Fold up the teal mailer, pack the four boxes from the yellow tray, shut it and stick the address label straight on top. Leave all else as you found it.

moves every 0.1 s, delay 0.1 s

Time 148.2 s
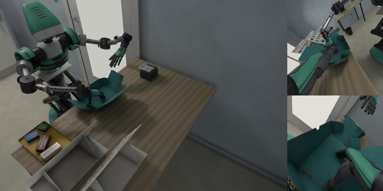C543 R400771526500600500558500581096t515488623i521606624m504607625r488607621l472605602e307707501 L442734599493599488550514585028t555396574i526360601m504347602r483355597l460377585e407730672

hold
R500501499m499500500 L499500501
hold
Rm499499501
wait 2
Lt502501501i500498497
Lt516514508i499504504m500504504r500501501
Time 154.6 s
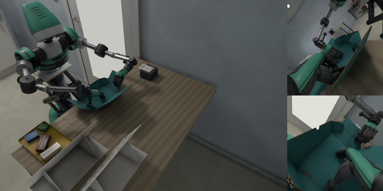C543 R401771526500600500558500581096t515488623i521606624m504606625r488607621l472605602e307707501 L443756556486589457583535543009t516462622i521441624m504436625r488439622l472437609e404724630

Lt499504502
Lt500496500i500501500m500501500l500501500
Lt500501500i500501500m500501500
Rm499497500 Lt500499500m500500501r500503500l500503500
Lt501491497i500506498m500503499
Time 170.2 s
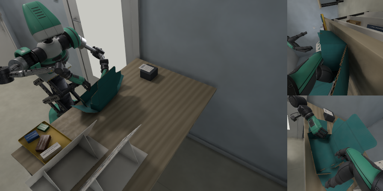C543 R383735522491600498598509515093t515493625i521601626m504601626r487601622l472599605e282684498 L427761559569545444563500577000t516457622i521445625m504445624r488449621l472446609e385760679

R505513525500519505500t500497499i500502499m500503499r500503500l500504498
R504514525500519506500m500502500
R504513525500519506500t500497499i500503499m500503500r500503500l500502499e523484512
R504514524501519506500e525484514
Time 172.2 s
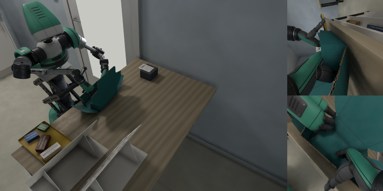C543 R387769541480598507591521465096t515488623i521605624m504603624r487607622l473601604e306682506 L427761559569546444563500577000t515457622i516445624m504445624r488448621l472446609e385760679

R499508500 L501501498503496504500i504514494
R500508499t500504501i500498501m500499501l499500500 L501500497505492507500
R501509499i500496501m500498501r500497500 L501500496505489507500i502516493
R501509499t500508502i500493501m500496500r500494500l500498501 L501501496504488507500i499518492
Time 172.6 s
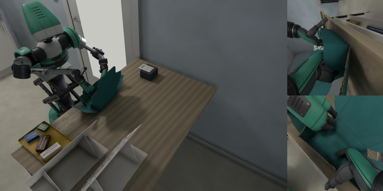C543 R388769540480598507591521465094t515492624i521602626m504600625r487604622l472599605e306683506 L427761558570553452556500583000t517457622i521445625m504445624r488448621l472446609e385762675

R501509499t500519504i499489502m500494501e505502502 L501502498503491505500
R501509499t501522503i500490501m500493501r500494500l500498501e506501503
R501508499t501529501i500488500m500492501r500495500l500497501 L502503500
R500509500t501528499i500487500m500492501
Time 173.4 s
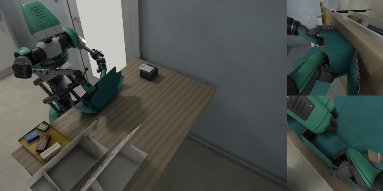C543 R390770540480598508591522466024t516536623i521571625m504579625r487589622l473588610e308683507 L427760558572556459550500587000t516458623i521446625m504445624r488447621l472446609e384763672

R503507498t500498499i500497499m500493500r500494500
R503506498t499492501i500506501r500492500l499496499
R502506498501501502500t499482502i500514501m500510501l499499499
R502506498t499489502i500506501m500503501r500492500l500493498
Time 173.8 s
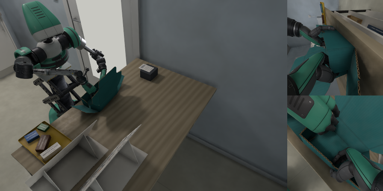C543 R391771539479597507591522465033t515522624i521568624m504572624r487581621l472580610e309683507 L427760558572556459550500587000t516458623i521446625m504445624r488447621l472446609e384763672

R503505498t499486502i500514502m500509502r500496501l500501499
R504506498t500493501m500507502r500496500l500500499
R504506498t500492500i501518502m500511502r500501500l500504500 L501504500500500499500
R504507498t500499500i501516502m500509503r500499500l500499500 L500505500499500497500
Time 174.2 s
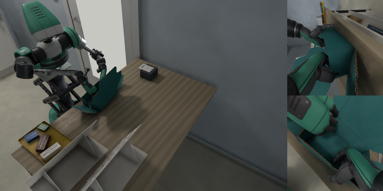C543 R392771539479597508591523465044t515512625i521569624m504573624r487577621l472580609e310684507 L427760558573555459550500587000t516458623i521446625m504445624r488448621l472446609e384763672

R504507497i501517502m500509503l500499500 L500505500498500497500
R504508497t500501499i501510502m500503502r500497500 L500505500498500497500
R504508497t501514499i500499501m500500501r500492500l500494500 L500505500498500496500
R503509498t502528495i500491499m500496500l500492500 L499505499497500495500
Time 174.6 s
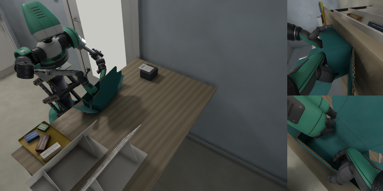C543 R394771538479597508591522465038t515516624i521567624m504571624r487572622l472576609e311684507 L428760558576548457550500587000t516457622i521446625m504445624r488448621l472446609e382764674

R502508498t503536491i499487497m500495499l500494500 L499506499497500495500
Rt502523494i500492498m500498499 L499506499498500496500
Rt501514497i500495500m500496501r500496500l500496500
Rt501505500i500501502m500498502r500494500l500493500 Lt504473485i498518491r500503499
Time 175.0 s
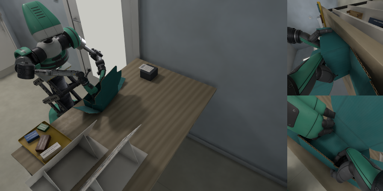C543 R394771538478597508591523465016t515531622i521558622m504567622r487568621l472571609e311685508 L427761558578543455550500587000t516457622i521445625m504445624r488449621l472446609e380765676

Rt501501501i500503502m500500502
Rt501498501i500505501m500503502 L499505499i496520490m501505498
Rt500497500i500507501 Li492521488
Rt500496500m500504502 L499506499500500500500
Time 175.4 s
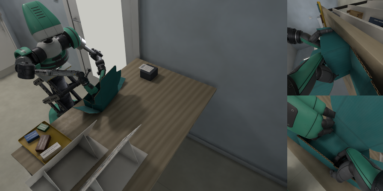C543 R394771538478597508591523465019t515527623i521558623m504564623r487563621l472565609e311685508 L427760558578543455550500587000t517458622i522446625m505446624r488451620l472446609e380765676

Rt500500501i500504502m500501502r500496500l500496500 Li497519490m500504498
Rt500500501 Li498517492
Rm500502502
Rt500499500 Li501514494
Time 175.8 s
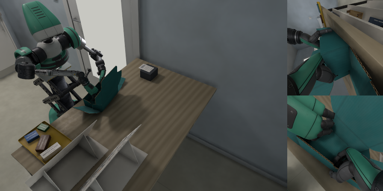C543 R394771538479597508591523465020t515525624i520558623m504563623r487560621l472561609e311685508 L427761558578543455550500587000t516457622i516445624m505445624r488450621l472446609e380765676

R499505500 Li503512495
Ri500505502 B500499501
R498505501 L499504500t504472485i502516493m500507497r501504498l500501500 B501498502
R498505502501501502500 B502496504
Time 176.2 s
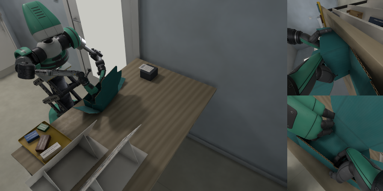C543 R394771538479597508591523465021t515524624i520558623m504563623r487559621l472561609e311685507 L427760558579543455550500587000t516456622i519444625m505445625r488450621l472446609e380765676

R497505503 L499505501500501501500t504473486i501518492 B502494505
R497505504501502501500m500503502 L499505502 B503491507
R496505505500502501500 L498505502501502501500i498520491 B504490509
R496505505500502501500 L498505502501502500500t503472485i495522489 B504488511
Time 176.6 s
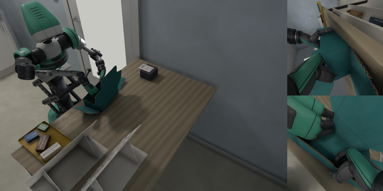C543 R394771538478597508591523465021t515524624i520558624m504563623r487559621l472561609e313684505 L427760558578543455550500587000t517457622i525445625m505445624r488451620l472447609e379764676

R496505505500502501500i501504502m500502502r500499500l500499500 L499505502500502500500 B504487512
R495505507501503501500 L499505503500502500500i498520491 B505486513
R495505507 L498505503500503501500i499518492 B506485513
R496506508501502502500t500501500i500507501m500505501r500502500l500502500 L498504504500503501500 B506484514
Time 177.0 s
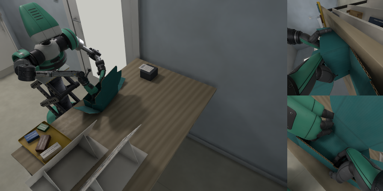C543 R394771538479597508591523465021t515524624i521557624m504563624r487558621l472560609e316684500 L427761558578543455550500587000t516457622i519445625m505445625r488450620l472447609e376762676

R495506508500503502500i500504501m500502501r500499500l500499500 L499504504500502501500i501516493 B506484514
R495505508500503501500 L499504504500502500500i500518492 B506485514
R495505508500503501500 L499505504500502500500 B506485514
R496505508m500502502e503496504 L499505504500503501500 B506485514
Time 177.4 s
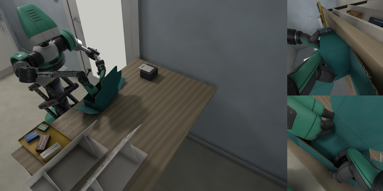C543 R394771538479597508591523465020t515524624i520557623m504562623r487558621l472559609e320683495 L427760558579542455550500587000t516457622i521445625m505445625r488450620l472447609e373760675

R496505508501502502500 L499505504500503501500i498520490e499498506 B505485513
R496505507501502502500 L499505504e499499505 B505487512
R496505507500503501500 L499505503500501501500e499500504 B504488511
R497505506500502501500 L500505503500502501500e500498504 B504490509
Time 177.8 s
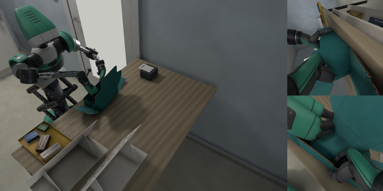C543 R394771538479597508591523465020t515524624i520557623m504562623r487557621l472559609e323682492 L427760558578543455550501587000t516457622i523445625m505445625r488450620l472447609e370758674

R497505506 L500505503e499498504 B503491508
R497505505501501502500 L500505503501501500500 B503493506
B502495505
hold
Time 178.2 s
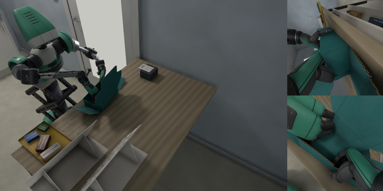C543 R394771538478597509591524465020t515524624i520557623m504562623r487557621l472559609e326682490 L427760559578543455550500587000t517457622i523445625m505445625r488450620l472447609e369757674

R499505502500500501500
hold
hold
hold
R500498500500500500500i501506502m500504502r500502500l500502500 L501501500500500500500
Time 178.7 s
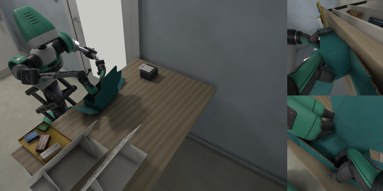C543 R394771539478597508591523465020t515525624i520557623m504562623r487557621l472559609e326682490 L427760559578543455550500587000t517457622i523445625m505445625r488450620l472447609e368757674

R499496501i501507502r500505500l500505500
R498495501t500496500i500514501m500510501r500513500l500511500 L501502500
R497495501t500501500i500507500m500504500r500509500l500508500
R497494501t500495500i500509500m500507500r500511500l500511500
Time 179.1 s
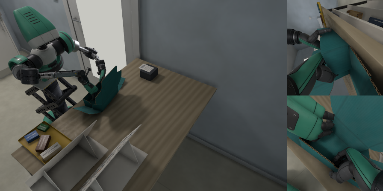C543 R393770539479597508591523465031t515523624i521569625m504570625r487568621l472569609e325681489 L428760559578543455550500587000t517457622i523445625m505445625r488450620l472447609e369757674

R497492501t500491500i500510500m500510500r500512500l500514500
R498482501t500489500i500511500m500511500r500512500l501513500
R499471501
R499465501e489485499
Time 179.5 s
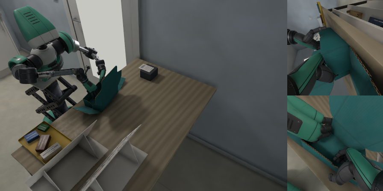C543 R393762539479597508591523465052t515514624i521580625m504581625r487581621l473583609e322678489 L428760559578543455550500587000t517457622i523445625m505445625r488450620l472447609e369757674

R498465500e489485500
R498465500e490486501
R499466499500499500500e490490499
R499473492499493498500e485495492
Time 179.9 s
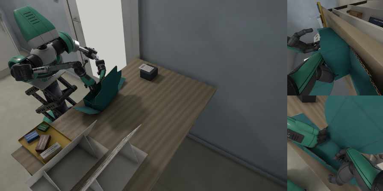C543 R392747539479597508591522466054t515513624i521581625m504581625r487582621l473584609e317672488 L428760559578543455550500587000t517457622i523445625m505445625r488450620l472447609e369757674

R497482483499486497500e479500485
R496487478499482496500
R496487476499481495500
R497488477499481495500
